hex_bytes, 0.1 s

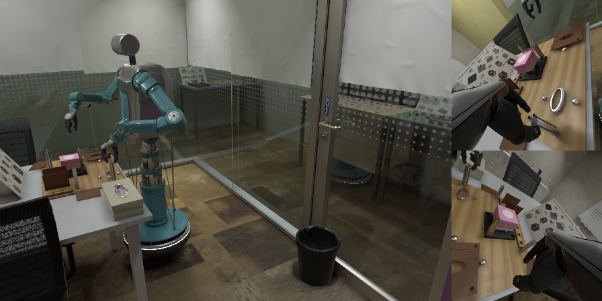R -1002 567 2022, 0 100 0, -27 0 -96, 17, tips 15 24 125, 15 69 125, 6 44 74. L -635 635 1637, 0 100 0, 99 0 -16, 18, tips 15 -24 124, 16 -70 125, 6 -44 74. Base. Camera 1517, -1 34 94, 100 2 0

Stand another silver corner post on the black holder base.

800800800800800800D328008008008008008008008008007FF7FE837800800800CDF800800800800800800800800800800800800
